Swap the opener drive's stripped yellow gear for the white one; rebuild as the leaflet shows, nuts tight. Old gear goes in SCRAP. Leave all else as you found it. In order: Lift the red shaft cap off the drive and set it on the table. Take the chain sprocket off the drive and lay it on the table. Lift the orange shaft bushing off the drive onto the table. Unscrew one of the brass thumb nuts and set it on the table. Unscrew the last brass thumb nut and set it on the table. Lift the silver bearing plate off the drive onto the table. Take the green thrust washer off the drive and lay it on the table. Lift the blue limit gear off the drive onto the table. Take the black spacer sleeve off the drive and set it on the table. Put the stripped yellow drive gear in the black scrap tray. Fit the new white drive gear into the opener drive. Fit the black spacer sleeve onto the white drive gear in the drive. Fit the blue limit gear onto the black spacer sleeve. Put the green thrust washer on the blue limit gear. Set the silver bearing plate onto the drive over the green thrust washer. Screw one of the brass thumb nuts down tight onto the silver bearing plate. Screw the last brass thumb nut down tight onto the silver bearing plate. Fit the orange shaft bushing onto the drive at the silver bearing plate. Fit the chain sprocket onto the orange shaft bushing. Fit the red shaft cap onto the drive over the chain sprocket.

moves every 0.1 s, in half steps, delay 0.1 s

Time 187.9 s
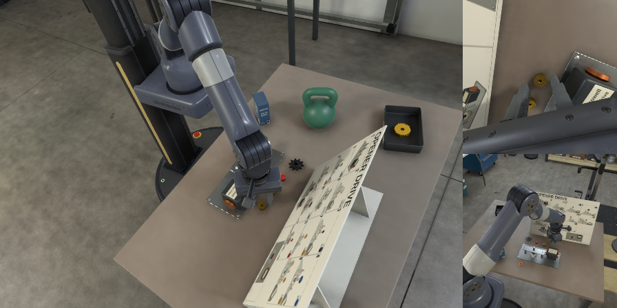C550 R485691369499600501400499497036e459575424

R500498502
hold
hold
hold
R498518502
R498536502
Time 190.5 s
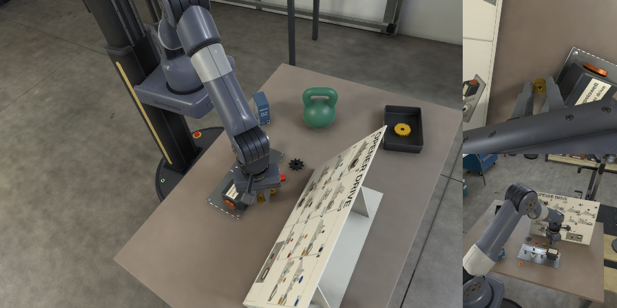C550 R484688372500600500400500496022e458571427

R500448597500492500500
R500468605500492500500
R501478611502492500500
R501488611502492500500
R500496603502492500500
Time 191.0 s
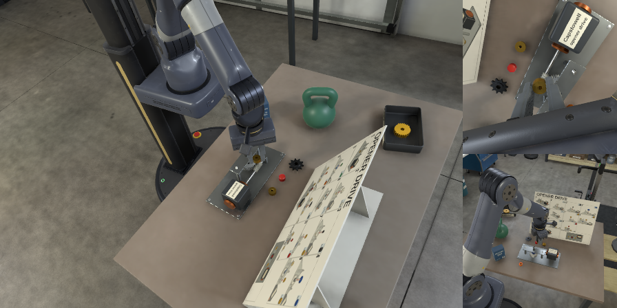C550 R484675397500600500401500488022e455555446

R498508580502492500500
R498518550
R499516524500498500500
hold
hold
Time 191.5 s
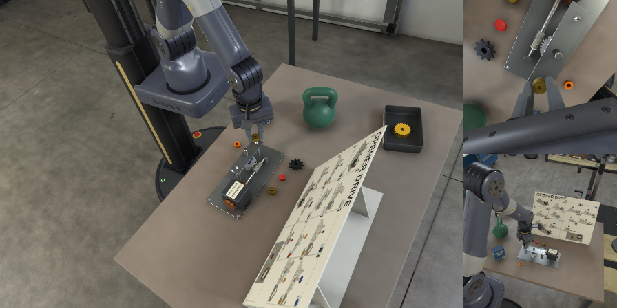C550 R484678415500600500401500483022e455550455

hold
hold
hold
R500500498
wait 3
R500502500
R500504500
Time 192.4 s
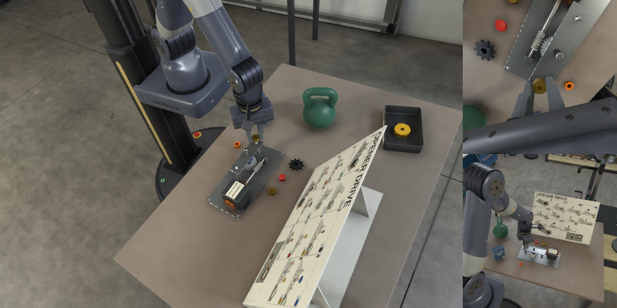C550 R484678415500600500401500483022e455551454

R500506500
R498508500
R498508500
R500506500
R500504500
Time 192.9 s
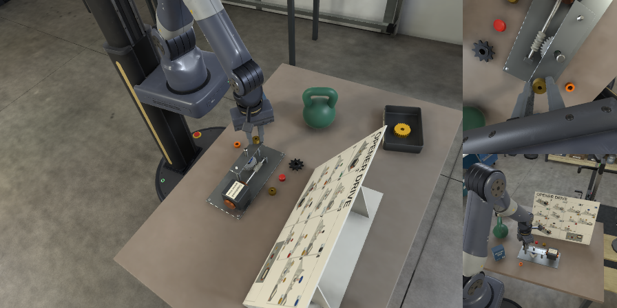C550 R484680415500600500401500483022e456551453

R500504500
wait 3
R500500500
R500502500
hold
hold
R500502500500544500500
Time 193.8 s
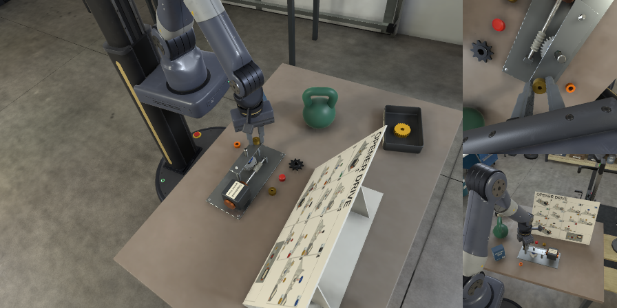C550 R484681415500600500401500483022e457552452

R500502500500588498500
R500502500500608498500
R500502500500610500500
R500502500500610498500
R500502500500608498500
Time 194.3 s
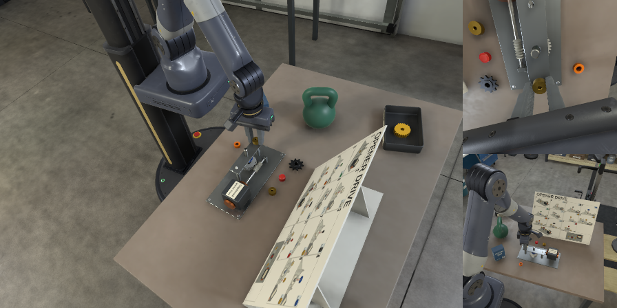C550 R484681415499600500414499551022e457552452

R500502500500606500500
R500502500498610500500
R500502500498608498500
R500502500498608498500
R500502500498610500500
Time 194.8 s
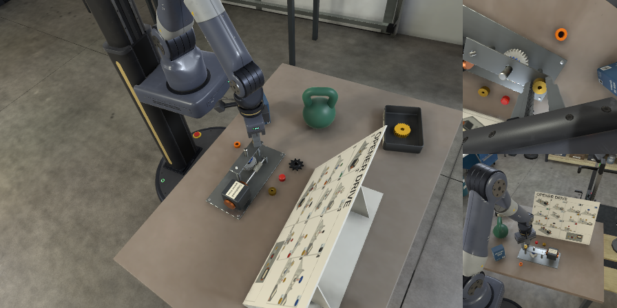C550 R484681415500600500496500600022e457552452

R500502500498608500500
R500502500498610500500
R500502500498610500500
R500502500498608500500
R500502500498610500500
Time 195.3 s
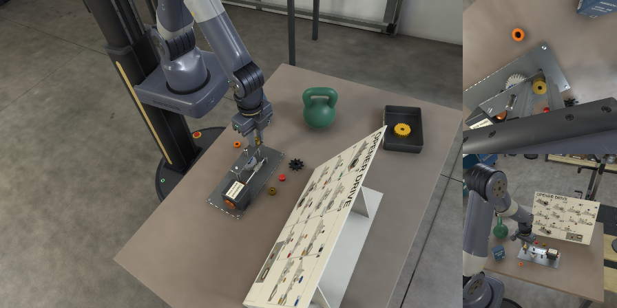C550 R484681415500600501582500557022e457552452

R500502500498610500500
R500502500498608500500
R500502500498610500500
R500502500498608500500
R500502500498606500500
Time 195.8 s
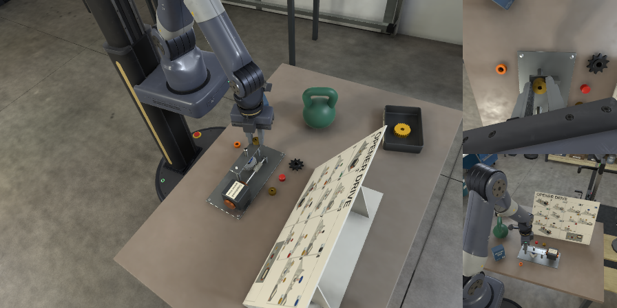C550 R484681415500600500592500460022e457552452

R500502500498608500500
R500502500498610498500
R500502500498610498500
R500502500498610500500
R500502500498608500500
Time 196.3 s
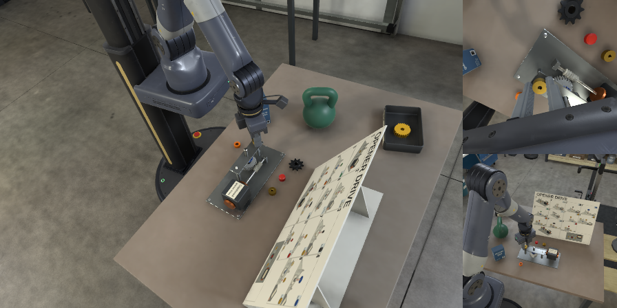C550 R484681415500600500517500401022e457552452

R500502500498608498500
R500502500498600500510
R500502500498564500506
R498502500498524500500
hold
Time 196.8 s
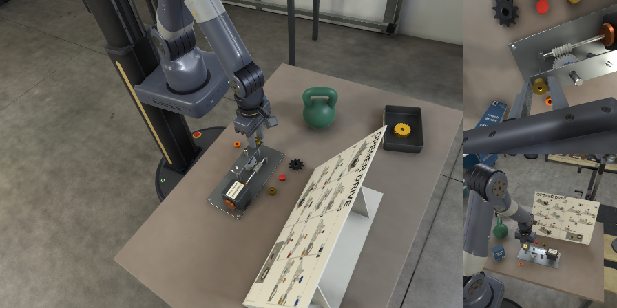C550 R485681415499600500438500421029e457552452

R498498500500492500500
R500498500500454500500
R500500500500412500500
R500500500500392500500
R500498500500390500500
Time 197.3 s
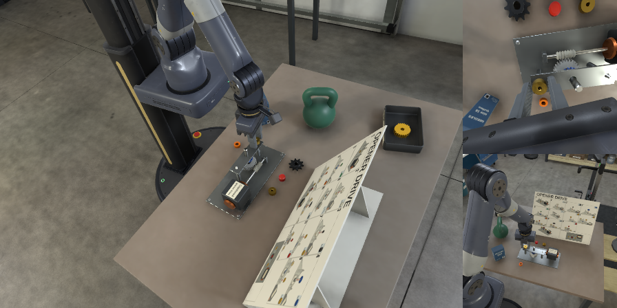C550 R485681415500600500463500407028e457552452

R500498500500386500500
R498500502500388500500
R498500502500388500500
R500498500500390502500
R500498500500390502500
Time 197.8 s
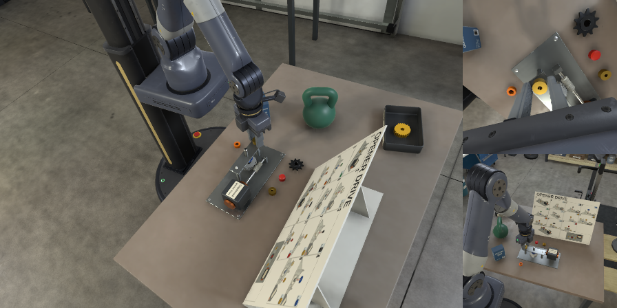C550 R484681415500600500562500421028e457552452

R500498500500390500500
R498498500500388500500
R498500500500386500500
R498500500500386502500
R500498500500388502500
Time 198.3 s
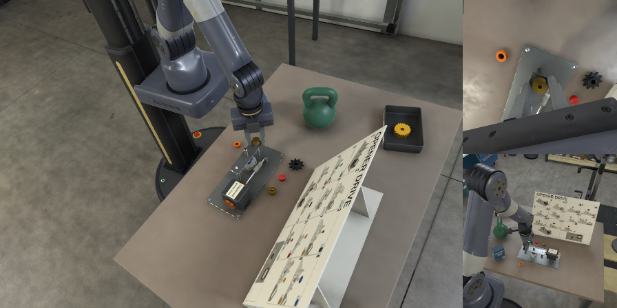C550 R484681415500600500599500514028e457552452

R500498502500390500500
R500500502500390500500
R498500500500388502500
R500498500500386502500
R500498500500388500500
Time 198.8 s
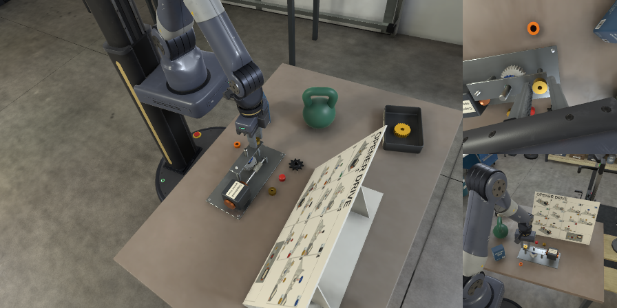C550 R484681415500600500538500592028e457552452

R498498500500388500500
R498500500500386502500
R500500502500388502500
R500498502500388500500
R498498500500388500500
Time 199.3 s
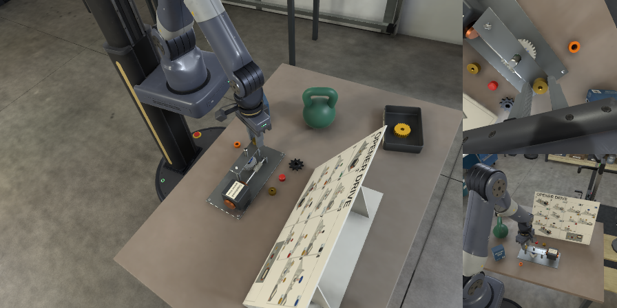C550 R485681415500600500439500579028e457552452

R498498500500388500500
R500500500500390500500
R500498500500390500500
R500498500500396502500
R498498500500434500500
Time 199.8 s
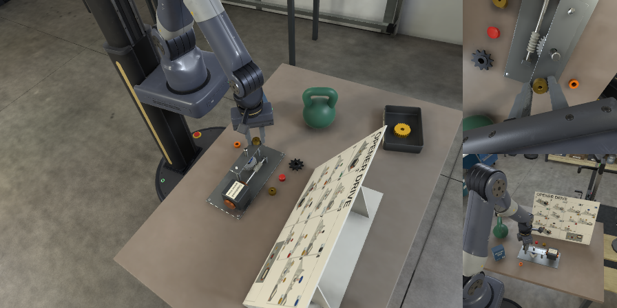C550 R485681415500600500401500487028e457552452

R498500502500476500500
hold
R500500500500500500472
hold
hold
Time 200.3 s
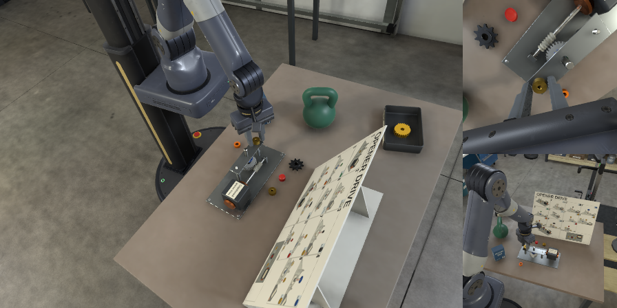C550 R484681415500600500409500459024e457552452

hold
hold
hold
R498500500500548500500
R498500500500594500500
R500500500500608500500
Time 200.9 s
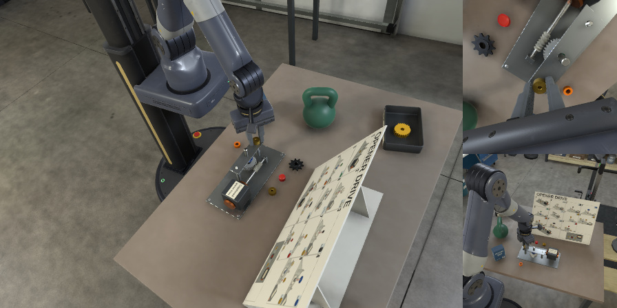C550 R484681415500600500402500482022e457552452

R500500500500610500500
R500500500500612498500
R500500500498612498500
R500500500498612500500
R500500500500614498500
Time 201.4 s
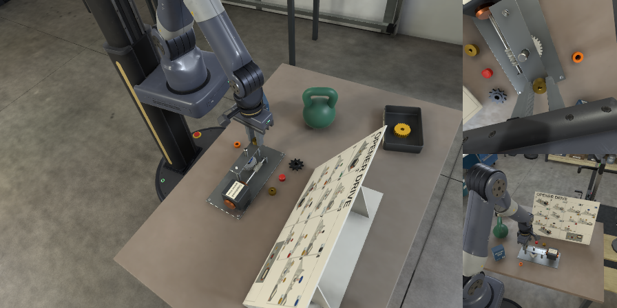C550 R484681415500600500426499568022e457552452

R500500500498614498500
R500500500498612500500
R500500500498612500500
R500500500498610498500
R500500498498610498500
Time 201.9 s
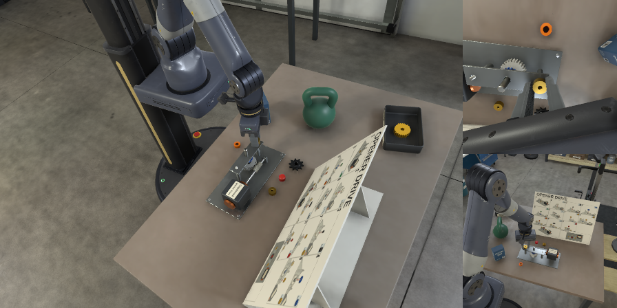C550 R484681415500600501532500595022e457552452

R500500498498614500500
R500500498498612500500
R500500498498614500500
R500500498498612500500
R500500498498612500500
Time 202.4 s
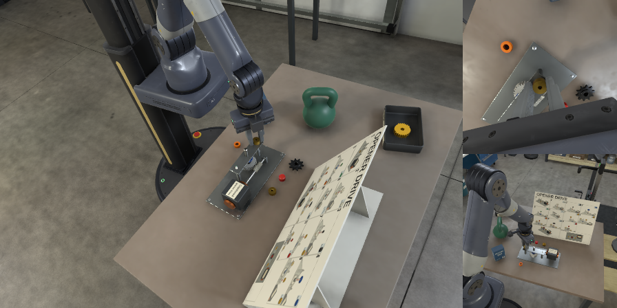C550 R484681415500600501598500520022e457552452

R500500498498612500500
R498500498498612500500
R498500498498612500500
R498500498498612500500
R498500498498612500500
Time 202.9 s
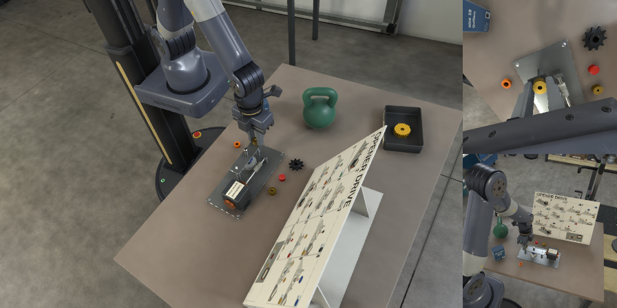C550 R485681415500600501566501425022e457552452

R498500498498612500500
R498500498498612500500
R498500500498612500500
R498500500498612500500
R498500500498604500510
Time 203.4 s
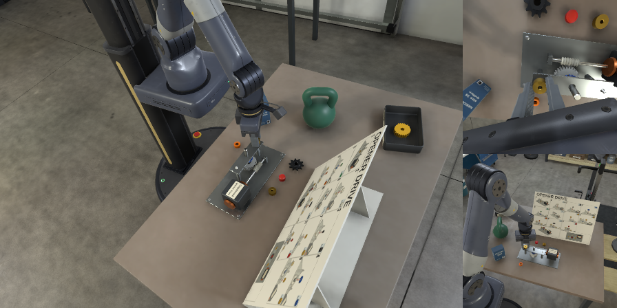C550 R485681415500600501469501405022e457552452

R498500500498566500506
hold
hold
R500498500500492500500
R500498500500454500500
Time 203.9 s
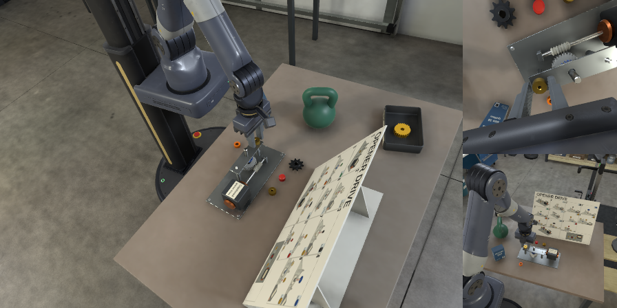C550 R484681415500600500435500424028e457552452

R498498500500412500500
R498500500500392500500
R500500500500390500500
R500500500500388500500
R500500502500388500500
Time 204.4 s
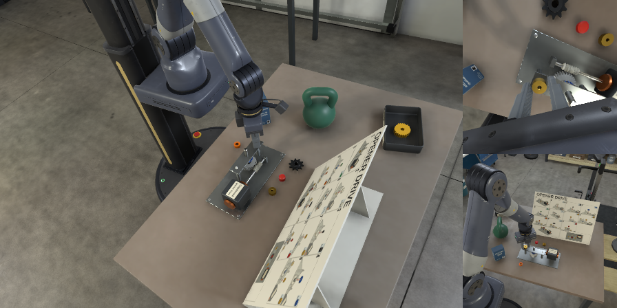C550 R485681415500600500504500400028e457552452

R498500502500388502500
R498498500500388502500
R500498500500388500500
R500500500500388500500
R498500500500390500500
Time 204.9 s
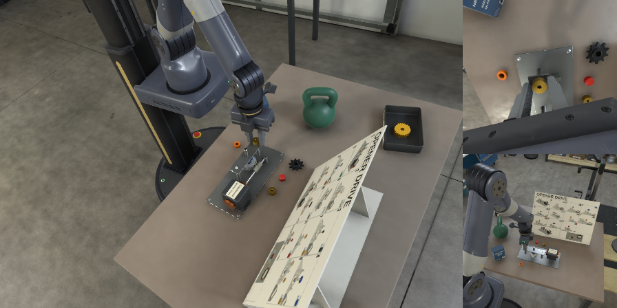C550 R485681415500600500593500463028e457552452

R498500500500390500500
R500498500500388500500
R500498500500388502500
R500498500500386502500
R500500502500388500500
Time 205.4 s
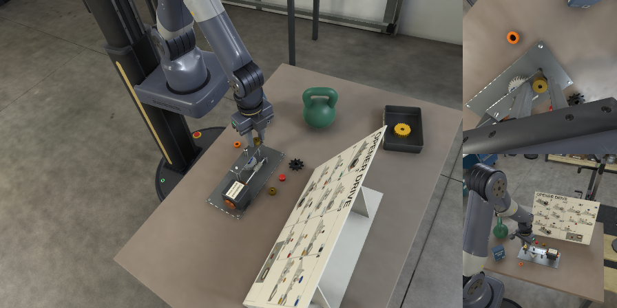C550 R485681415500600500579500561028e457552452

R498500502500388500500
R498500500500388500500
R500500500500388502500
R500500500500390502500
R500498500500388500500
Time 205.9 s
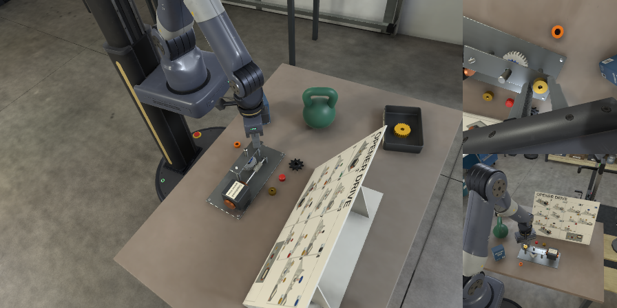C550 R485681415500600500487500599028e457552452

R498498500500388500500
R498498502500390500500
R498500502500386500500
R500500500500386500500
R500500500500388502500
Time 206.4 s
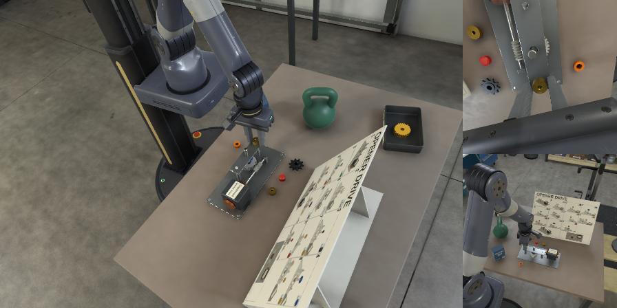C550 R484681415500600500408500539028e457552452

R500498500500388502500
R498498500500394500500
R498500500500432500500
R498500502500476500500
hold
